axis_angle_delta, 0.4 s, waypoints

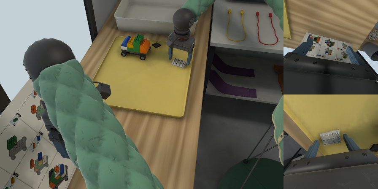R 569 -314 30, 0 0 -100, 95 -30 0, 79. L 774 321 288, 0 0 -100, 0 100 0, 110. Camera 539 631 780, 15 -67 -73, -98 -20 -3

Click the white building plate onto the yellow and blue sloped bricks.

right position: 0.1 0.0 -1.4; rotation: -0.55 -0.56 -0.61 0.2
left position: 0.0 0.0 0.0; rotation: -0.98 0.15 -0.09 0.1
